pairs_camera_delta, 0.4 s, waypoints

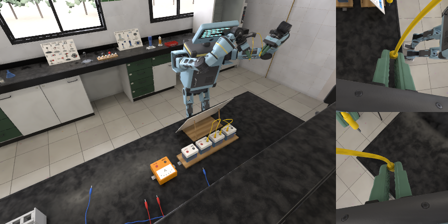R 602 -413 1244, 62 63 46, -7 63 -77, 10. L 715 -448 1280, -55 74 39, -25 -59 76, 10. Base. Camera 956, -3 -78 -63

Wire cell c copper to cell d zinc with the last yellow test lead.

R: position x=+0 y=+0 z=-1 rotation rx=-0.1 ry=+0.1 rz=-0.1 grip=-10 | L: position x=-1 y=+0 z=-1 grip=-10 | base forward=+17 left=-39 turn_left=-0.4
